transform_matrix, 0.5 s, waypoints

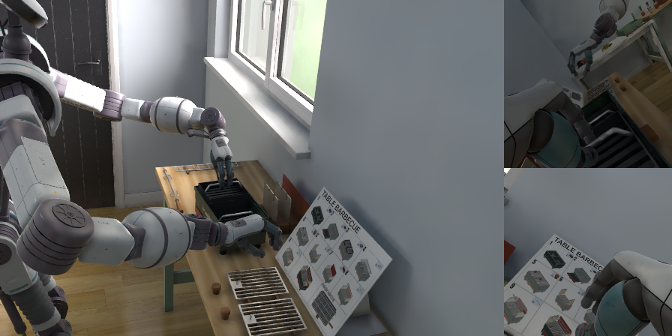R 646 -459 186, 61 -2 -79, 79 -3 61, 24, tips 22 36 153, 30 80 155, 6 81 155. L 677 -10 173, 3 -31 -95, 3 95 -31, 1, tips 22 -47 153, 29 -69 154, 6 -69 154. Base. Camera 43 -1601 1053, 38 82 -43, 92 -39 7
right matrix: 0.037 0.792 0.610 0.646 0.999 -0.027 -0.025 -0.459 -0.003 0.611 -0.792 0.186; gripper: 0.024; thumb: 0.022 0.036 0.153; index: 0.030 0.080 0.155; middle: 0.006 0.081 0.155
left matrix: -0.999 0.031 0.032 0.677 0.020 0.952 -0.306 -0.010 -0.040 -0.305 -0.951 0.173; gripper: 0.001; thumb: 0.022 -0.047 0.153; index: 0.029 -0.069 0.154; middle: 0.006 -0.069 0.154
base: 0.000 0.000 0.000

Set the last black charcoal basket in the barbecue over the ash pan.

right matrix: 0.037 0.791 0.610 0.645 0.999 -0.027 -0.025 -0.459 -0.003 0.611 -0.792 0.186; middle: 0.005 0.080 0.155
left matrix: -0.999 0.031 0.033 0.676 0.020 0.952 -0.306 -0.010 -0.041 -0.305 -0.951 0.160; gripper: 0.000; thumb: 0.025 -0.069 0.144; index: 0.029 -0.055 0.149; middle: 0.006 -0.062 0.151
